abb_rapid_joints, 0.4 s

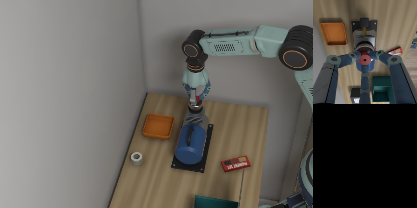R joints 36 13 92 7 67 -165, 388 -273 217, -1 0 -100, -61 79 0, 21, tips 0 -18 146, 16 9 146, -17 10 146. Torso joints 177. Camera 665 1020 1567, -7 -69 -72, -99 15 -4
MoveAbsJ [35.8,13.0,92.0,6.6,66.5,-165.3], vmax, fine, tool0;
g_MoveTo 21.4;
Set_thumb [0.0,-18.3,146.3];
Set_index [16.1,9.3,146.3];
Set_middle [-16.5,10.0,146.1];
Set_torso [176.8];

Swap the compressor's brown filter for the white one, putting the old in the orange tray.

MoveAbsJ [35.9,12.8,92.0,7.1,66.9,-163.0], vmax, fine, tool0;
g_MoveTo 6.7;
Set_thumb [0.0,-14.3,144.3];
Set_index [11.1,6.2,144.3];
Set_middle [-11.5,8.0,144.1];
